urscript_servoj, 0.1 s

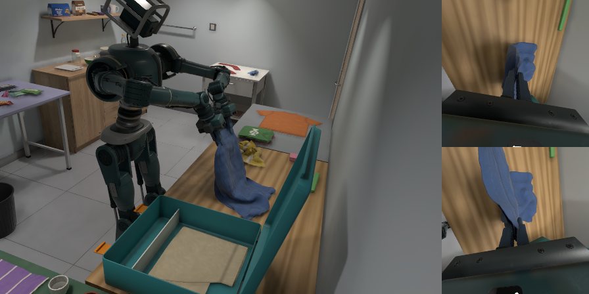R joints 100 36 -110 111 -111 57 -9, 496 -83 1054, 41 21 -89, 91 -1 42, 7. L joints 78 30 -84 109 -123 88 154, 490 71 1049, 41 -2 -91, 88 -25 41, 6. Torso joints 503. Base. Camera 882 -1253 1646, -28 85 -45, 93 35 9
servoj([1.7503, 0.6345, -1.9122, 1.9450, -1.9299, 0.9958, -0.1574]) # right
rq_move(238) # right
servoj([1.3637, 0.5155, -1.4592, 1.8974, -2.1532, 1.5284, 2.6793]) # left
rq_move(241) # left
set_torso([0.503])
set_base([0.000, 0.000, 0.0000])

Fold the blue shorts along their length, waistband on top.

servoj([1.7390, 0.6519, -1.9307, 2.0092, -1.9490, 1.0007, -0.1060]) # right
rq_move(237) # right
servoj([1.3375, 0.5259, -1.4721, 1.9570, -2.1501, 1.5512, 2.7241]) # left
rq_move(245) # left
